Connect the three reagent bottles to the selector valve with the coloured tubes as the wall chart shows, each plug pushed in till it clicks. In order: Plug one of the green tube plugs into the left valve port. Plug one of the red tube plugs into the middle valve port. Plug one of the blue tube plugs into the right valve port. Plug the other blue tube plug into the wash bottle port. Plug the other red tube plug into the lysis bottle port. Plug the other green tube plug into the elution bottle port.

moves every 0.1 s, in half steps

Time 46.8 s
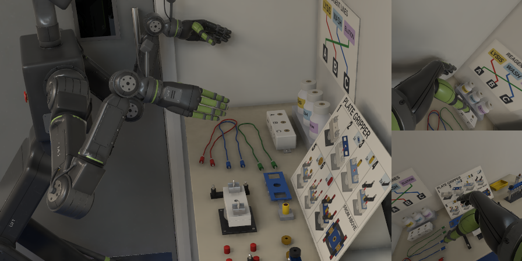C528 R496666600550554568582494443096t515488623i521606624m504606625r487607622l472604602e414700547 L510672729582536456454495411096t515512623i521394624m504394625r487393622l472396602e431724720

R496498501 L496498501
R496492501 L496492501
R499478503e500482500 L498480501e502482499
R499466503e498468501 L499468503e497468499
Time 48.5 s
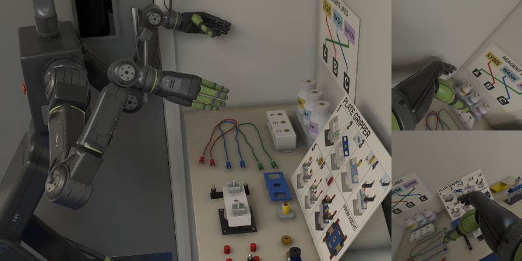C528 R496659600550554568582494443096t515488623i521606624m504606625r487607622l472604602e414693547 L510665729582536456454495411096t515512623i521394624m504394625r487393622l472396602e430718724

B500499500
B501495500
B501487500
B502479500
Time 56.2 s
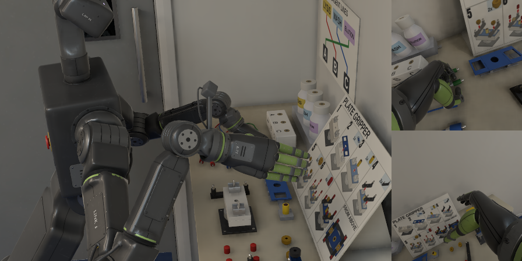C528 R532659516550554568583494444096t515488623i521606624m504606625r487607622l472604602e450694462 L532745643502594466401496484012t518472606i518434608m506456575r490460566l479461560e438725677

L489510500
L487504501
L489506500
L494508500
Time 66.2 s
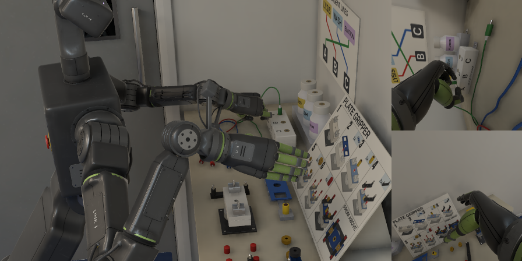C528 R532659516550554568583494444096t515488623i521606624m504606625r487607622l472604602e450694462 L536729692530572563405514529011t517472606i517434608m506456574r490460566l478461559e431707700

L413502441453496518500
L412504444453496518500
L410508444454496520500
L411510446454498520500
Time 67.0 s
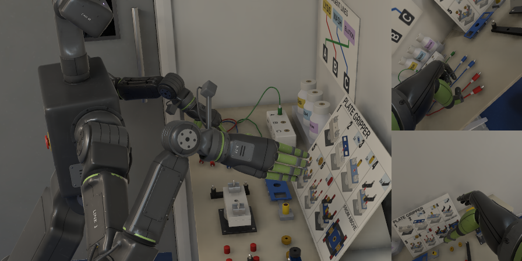C528 R531659516550554568583494444096t515488623i521606624m504606625r487607622l472604602e450694462 L495736664504600499402504517011t517472606i517434608m506456574r490460566l478461559e407702707

L436524467453496518500
L453524477455498517500
L472520489465498514500
L488514496474498510500
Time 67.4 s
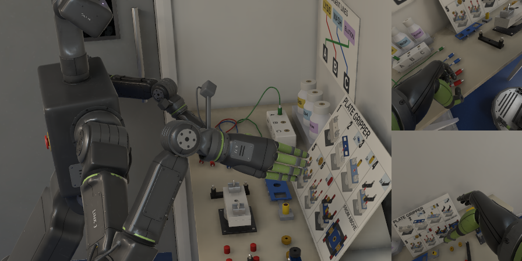C528 R531659516550554568583494444096t515488623i521606624m504606625r487607622l472604602e450694462 L486740658493595470401498515011t517472606i517434608m506456574r490460566l478461559e397696710

L496508500485498506500
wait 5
L500500500
hold
L500500500
hold
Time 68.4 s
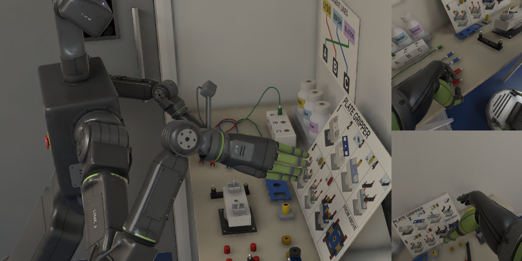C528 R531659516550554568583494444096t515488623i521606624m504606625r487607622l472604602e450694462 L486741658492594466401497515011t517472606i517434608m506456574r490460566l478461559e396696710

hold
L505506502
L510514505
L513520506
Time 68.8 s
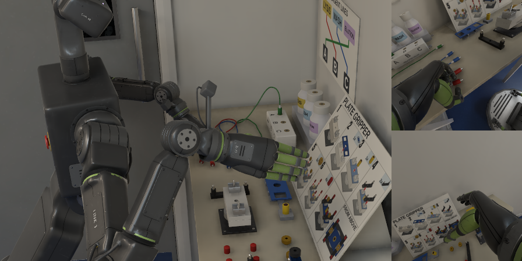C528 R531659516550554568583494444096t515488623i521606624m504606625r487607622l472604602e450694462 L487743658492594466401497515011t517472606i517434608m506456574r490460566l478461559e397697709

L511522506
L501518504
L494512502
L490508502
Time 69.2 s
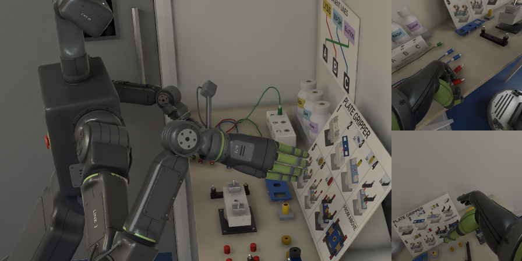C528 R531659516550554568583494444096t515488623i521606624m504606625r487607622l472604602e450694462 L487747659492594466401497515011t517472606i517435608m506456574r490460566l478461559e397699708

L490506502
L492508501
L496508501
hold
hold
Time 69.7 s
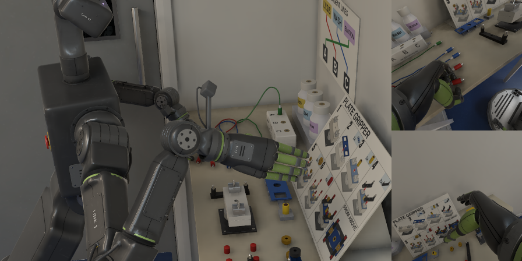C528 R531659516550554568583494444096t515488623i521606624m504606625r487607622l472604602e450694462 L486748659493594466401498515011t517472606i518435607m506456574r490460566l478461559e396698708

hold
Lt500495500i500504501
hold
Li500504501
Li500504500
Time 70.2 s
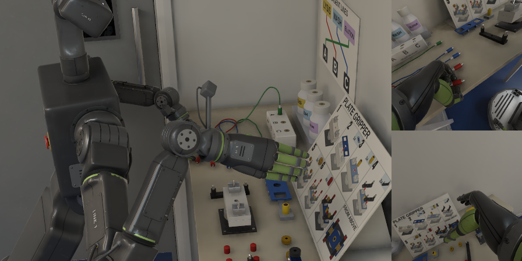C528 R531659516550554568583494444096t515488623i521606624m504606625r487607622l472604602e450694462 L487748659493594466401498515005t517467606i518438607m506456574r490460566l478461559e396698708

Li500504500
Lt500499501i500504501
Lt500501500i500501500
Lt501496498i501504498m500500498r500499498l501500499
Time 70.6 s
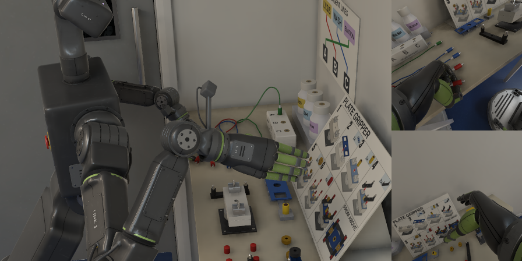C528 R531659516550554568583494444096t515488623i521606624m504606625r487607622l472604602e450694462 L487748659493594466401498515003t517467606i518440607m506456574r490460566l478461559e396698708

Lt501491495i502508495m500500497r500500497l501500497
Lt501490494i502509495m500500497
Lt501489495i502510496m500500497r500500497
Lm500500497r500500497l500500498
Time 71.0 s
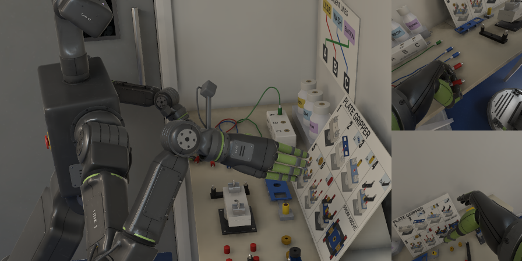C528 R531659516550554568583494444096t515488623i521606624m504606625r487607622l472604602e450694462 L486748659492594466401497515001t518465605i519442606m506456571r491460563l479461556e396698708

Lm500500497l500500498
Li500510496m500500497r499500497l500499498
hold
Lm500500497r500500497l500499498
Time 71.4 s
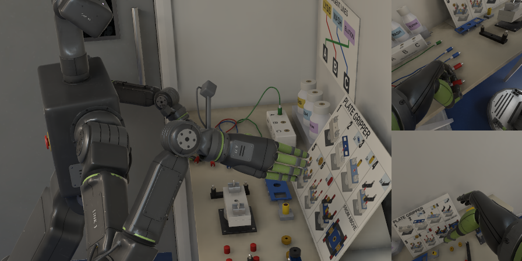C528 R531659516550554568583494444096t515488623i521606624m504606625r487607622l472604602e450694462 L486748659492594466401497515001t518465605i519442606m506456567r490460560l479460554e396698708

L498498501
L498492501m500500497r500499498l500499498
L501482502502500499500t501492496i502508496m500499498l500499498
L506470504507502495500t501495498i501505498m500499498r500499499
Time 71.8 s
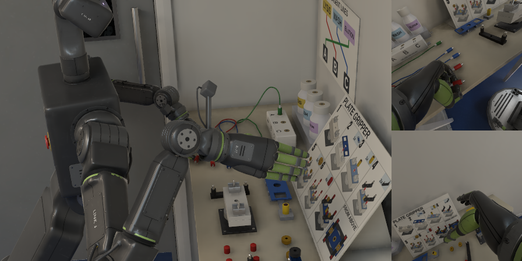C528 R531659516550554568583494444096t515488623i521606624m504606625r487607622l472604602e450694462 L486746659492594467401497515001t518465606i518442607m506456564r490459557l478459552e396697709

L521454509519504488500t501497498i501504498r500499499
L538442515531506482500
L561440526540508476500t500496498r499499499
L576446535543510477500r499499499
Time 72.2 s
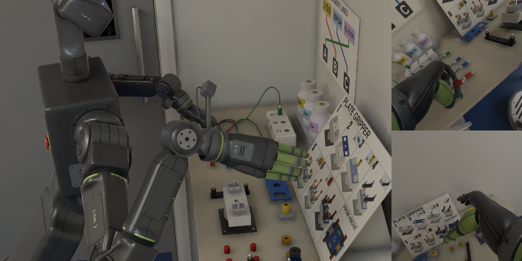C528 R531659516550554568583494444096t515488623i521606624m504606625r487607622l472604602e450694462 L495735664504599488402506519002t518466606i519442607m506455563r490458556l478458551e402698709

L585452538543510477500
L589460541545508478500t500495498r500499500
L589468541545508478500t501494497i501506497
L589472543545510478500t501492496i501507496
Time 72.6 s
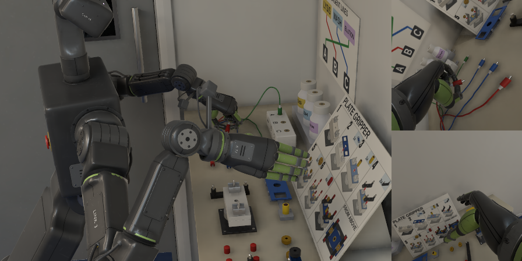C528 R531659516550554568583494444096t515488623i521606624m504606625r487607622l472604602e450694462 L515727674519596520405513529002t518466606i519442607m506455563r490457556l478458551e418702707

L591478542546510480500t501491496i501508496
L592482544549508481500t501490495i502509495
L592488544549508481500t501489495i502510495
L592492544547510482500
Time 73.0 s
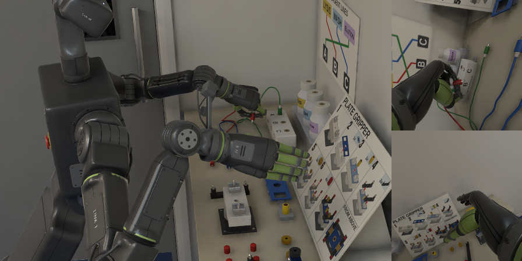C528 R531659516550554568583494444096t515488623i521606624m504606625r487607622l472604602e450694462 L533722683532582547409513539002t518465606i519442607m506455563r490457556l478458551e432704702

L587498544547510482500t501488494i501511494
L582506541547508484500
L567514534547508484500
L549518526547510484500
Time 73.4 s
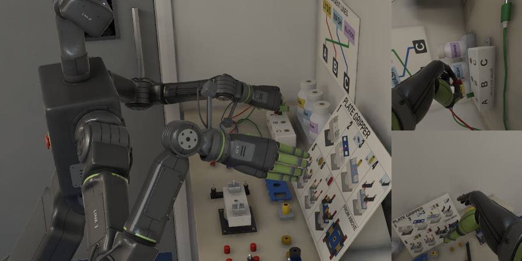C528 R532659516550554568583494444096t515488623i521606624m504606625r487607622l472604602e450694462 L553722693543557569413507548001t518465606i518442607m506455563r490457556l478458551e442705697

L527522513538508488500
L510522505527506492500
L501514502514502497500t501490496i502509496
Lt500494498i501506498r500499499
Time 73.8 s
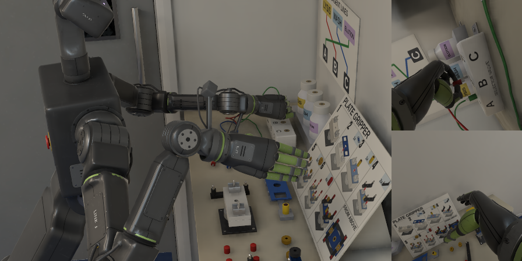C528 R532659516550554568583494444096t515488623i521606624m504606625r487607622l472604602e450694462 L559725696550535579416500554001t518465606i518442607m506455563r490457556l478458551e443708694

L496500501t500495498i501505498
hold
hold
hold
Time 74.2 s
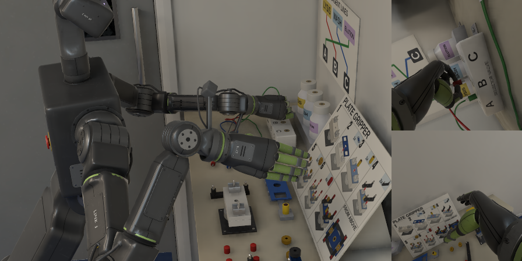C528 R532659516550554568583494444096t515488623i521606624m504606625r487607622l472604602e450694462 L559725696550535579416500554002t518465606i518442608m506455563r490457556l478458551e442709694

L497498503
hold
L497498503
hold
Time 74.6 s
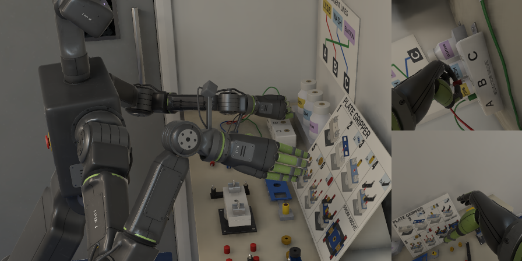C528 R532659516550554568583494444096t515488623i521606624m504606625r487607622l472604602e450694462 L559725696550535579416500554002t518465606i518442608m506455563r490457556l478458551e442708694

hold
hold
hold
hold
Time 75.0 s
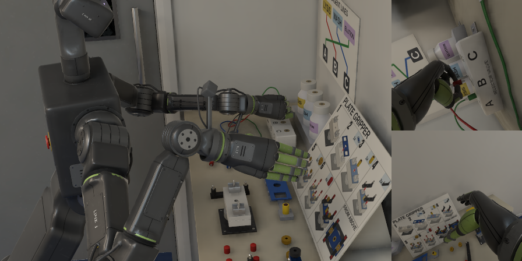C528 R532659516550554568583494444096t515488623i521606624m504606625r487607622l472604602e450694462 L558725696550535579416500554002t518465606i518442608m506455563r490457556l478458551e442708694

hold
hold
hold
L497504499498500494500
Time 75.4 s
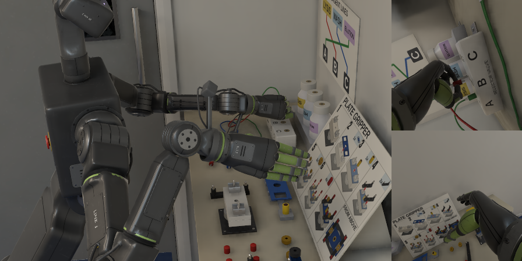C528 R532659516550554568583494444096t515488623i521606624m504606625r487607622l472604602e450694462 L558725696550535579416500554002t518465606i518442608m506455563r490457556l478458551e442708694

L497512497496500491500
L497516499
L498514501
L498510501
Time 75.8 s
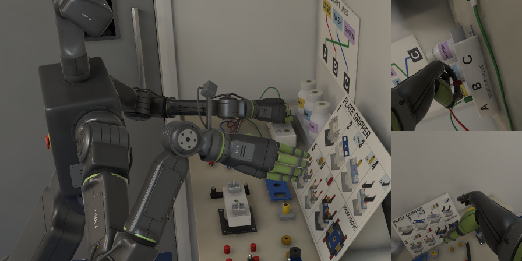C528 R532659516550554568583494444096t515488623i521606624m504606625r487607622l472604602e450694462 L558729696552534579416504554002t518465606i518442608m506455563r490457556l478458551e441711692

L498508501
Li501506497
Lt501493497i501507496
Lt502492496i502508495
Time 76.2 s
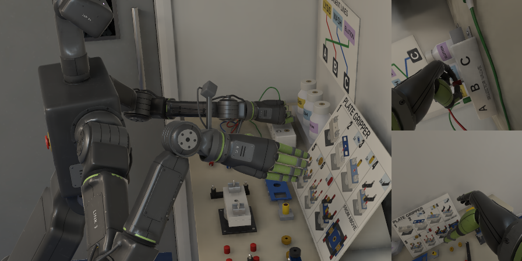C528 R531659516550554568583494444096t515488623i521606624m504606625r487607622l472604602e450694462 L559729696552534579416504554002t517465606i518442608m506455563r490457556l478458551e441712692

Lt502490496i502510495
L497504503t502487493i502512493
L495506504495500498500t503481489i503517489r500500501
L495508504490500497500i504518488
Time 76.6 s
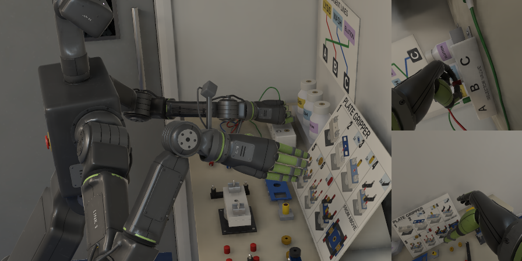C528 R532659516550554568583494444096t515488623i521606624m504606625r487607622l472604602e450694462 L558729696552534578416506554001t517465606i518442607m506455563r490457556l478458551e441712692

L495510504490500495500t503481488
L493512505490500495500
L495518504490500497500t504481489r500500499
L495520504
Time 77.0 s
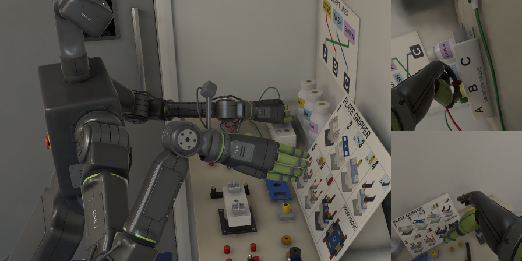C528 R531659516550554568583494444096t515488623i521606624m504606625r487607622l472604602e450694462 L558730696554537576416512553001t517464605i518442607m506455563r490457556l478458551e439713691

L494524502498500501500
L496528501
L497530503
L497528503e497502499
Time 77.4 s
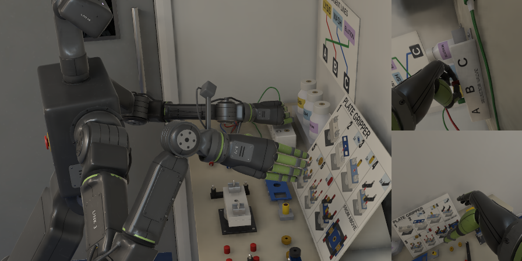C528 R531659515550553568583494444096t515488623i521606624m504606625r487607622l472604602e450694462 L558732696554538575417514553000t516464605i518442607m506455563r490457556l478458551e439714690

L495526504
hold
hold
L495518504
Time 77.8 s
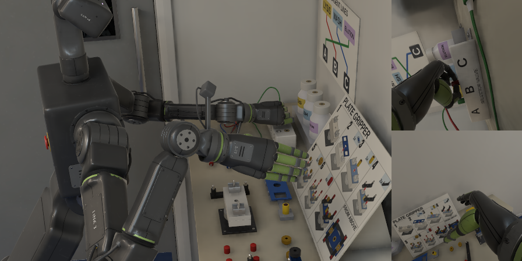C528 R531659515550553568583494444096t515488623i521606624m504606625r487607622l472604602e450694462 L558732696554538575417514553000t515464605i518442607m506455563r490457556l478458551e439713691

L495510504
L495504504
L495498504t503486492i503515492
L495498504t501495498i501506498
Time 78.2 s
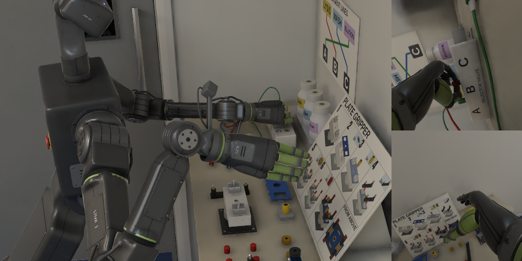C528 R532659516550554568583494444096t515488623i521606624m504606625r487607622l472604602e450694462 L558731696554539575416513553001t517464606i519442607m506455563r490457556l478458551e439713692

Lt499501500i500499500
Lt499503500i500497500
Lt499505500i499495500
Lt500507501i499494499m500501505r500502504l500501504
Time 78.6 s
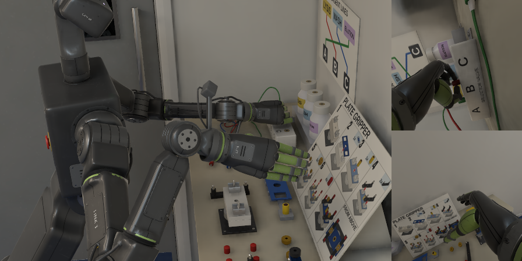C528 R532659516550554568583494444096t515488623i521606624m504606625r487607622l472604602e450694462 L558732697553539575416513553007t516468606i518437608m506455563r490457556l478458551e439713692

Lt501505501i499495500m500501506r500501503l500501503
Lm500500506r500502507l501502506
L497496499t501500500i500500501m500500506r500501504l500500503
L494494496i500501500m500500506r500500504l500500503
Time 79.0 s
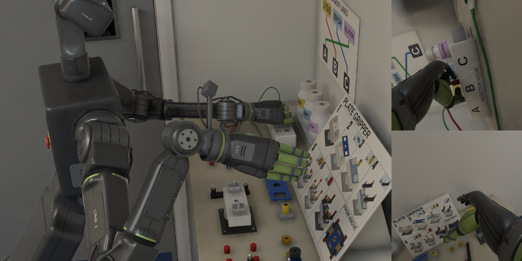C528 R532659516550554568583494444096t515488623i521606624m504606625r487607622l472604602e450694462 L558732697553539575416513553012t516472607i517433608m506456570r490459562l478460556e439713692

L493492492t501500500r500500502l500500502
L489492489498500501500r500500502
L486490486492498501500r500500502
L479488478477492502500r500500502l500500501
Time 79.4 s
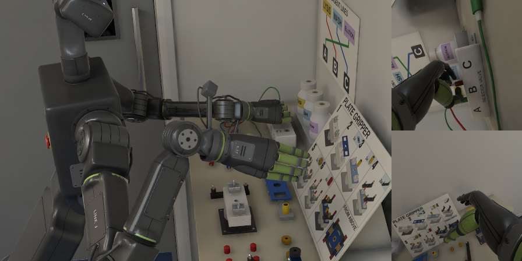C528 R532659516550554568583494444096t515488623i521606624m504606625r487607622l472604602e450694462 L556730694553541574416514552011t517472607i517434608m506456574r490459565l478460558e438713692

L471484468464488505500r500501501
L463484459456486508500r500501501
L457488454454486509500
L456494453455486511500l501501501
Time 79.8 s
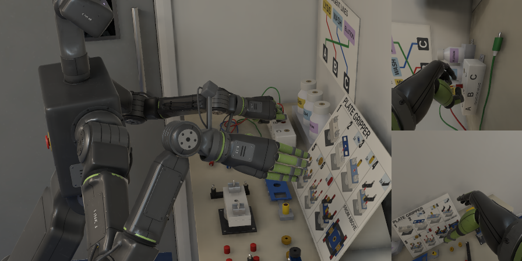C528 R532659516550554568583494444096t515488623i521606624m504606625r487607622l472604602e450694462 L547729684542568561410524536011t517472607i517434608m506456574r490460566l478460559e437714692

L457498454453484512500
L457502454453484512500
L456504457454486513500
L455508460454486515500
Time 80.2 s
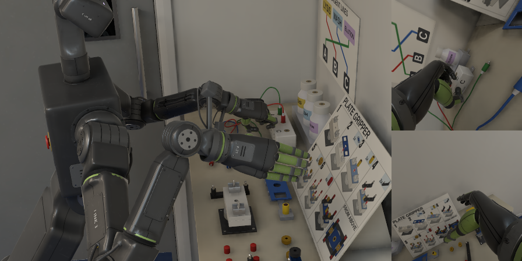C528 R532659516550554568583494444096t515488623i521606624m504606625r487607622l472604602e450694462 L538730673529588537404525516011t517472607i517434608m506456574r490460566l479461560e435717689

L456510459454486513500
L456516459452488514500
L457518461453488516500
L459520466455488517500
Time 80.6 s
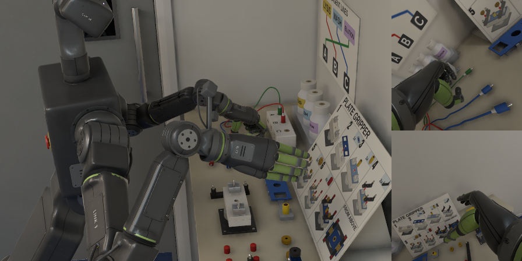C528 R532659516550554568583494444096t515488623i521606624m504606625r487607622l472604602e450694462 L528734662516598505401517499011t517472607i517434608m506456574r490460566l479461560e432721686

L463524471455488517500
L472526478453488518500
L480524488456490519500
L490518495465492515500
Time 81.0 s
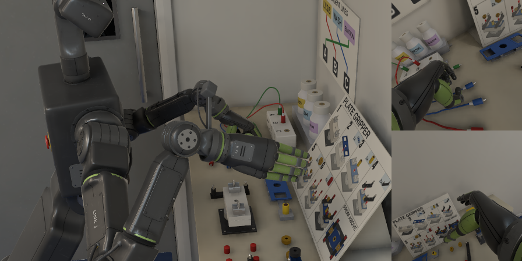C528 R531659516550554568583494444096t515488623i521606624m504606625r487607622l472604602e450694462 L522739657505597477401503489011t517472607i517434608m506456574r490460566l479461560e428724683

L496514500476494509500
L498506501487498505500
hold
hold
hold
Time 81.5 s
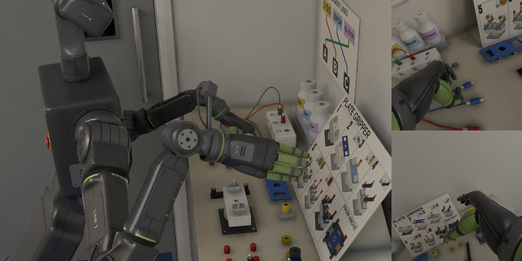C528 R532659516550554568583494444096t515488623i521606624m504606625r487607622l472604602e450694462 L522741656501594466401496486011t517472607i517434608m506456574r490460566l479461560e428725682

L498504494
L499510485
L500516478500498500500
L500518478
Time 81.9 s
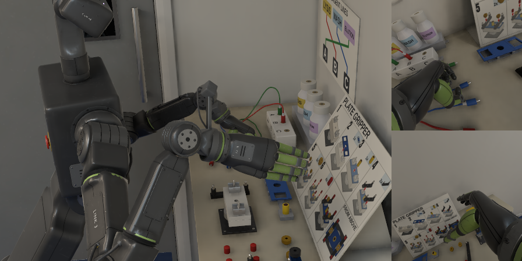C528 R531659516550554568583494444096t515488623i521606624m504606625r487607622l472604602e450694462 L522743654502594466401497486011t517472607i517434608m506456574r490460566l479461560e428726681

L499520485
L498520494
L498516501
L496514501
